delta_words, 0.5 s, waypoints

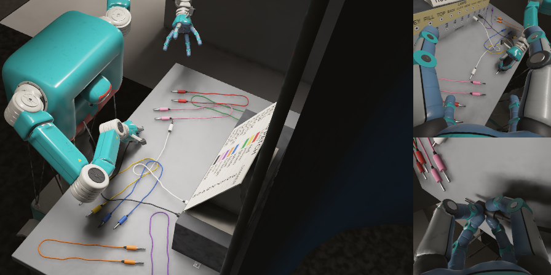R -92 1481 1312, 36 70 62, -86 50 -7, 11, tips 0 -8 118, 15 0 121, 0 16 122, -4 0 116. L 61 1215 1553, 4 39 -92, -43 -83 -37, 126, tips 0 73 123, 73 0 123, 0 -73 123, -73 0 123. Base. Camera 1513, 10 74 66, 99 -13 0

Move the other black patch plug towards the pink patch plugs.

R down 8 tipaway 0 close 11t500503498i481500489m500480488r504500497 L right 0 tipaway 0 B500500500
